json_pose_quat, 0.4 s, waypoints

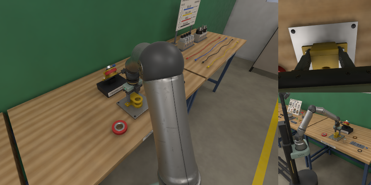R 569 16 46, 4 2 -100, 49 -87 0, 58. Base. Head -15 42. Camera 13 128 593, 72 -20 -67, -26 -96 0
{"arm": {"position": [0.569, 0.016, 0.046], "rotation": [0.005, -0.967, -0.255, -0.024], "gripper": 0.058}, "base": [0.000, 0.000, 0.000], "head": [-0.267, 0.732]}

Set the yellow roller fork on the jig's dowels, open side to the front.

{"arm": {"rotation": [0.004, -0.967, -0.255, -0.024], "gripper": 0.084}}
